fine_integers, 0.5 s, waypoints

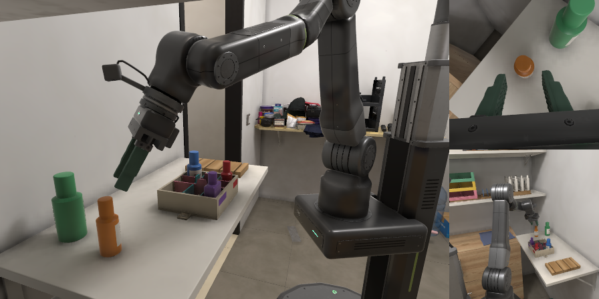R 638 283 133, 49 15 -86, 30 -95 0, 43. Camera 517 708 284, -11 -96 -25, -99 11 0
63780,28330,13281,-29197,-4477,-8014,4290

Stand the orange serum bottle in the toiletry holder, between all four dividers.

64454,28633,12876,-29105,-4543,-8065,4289
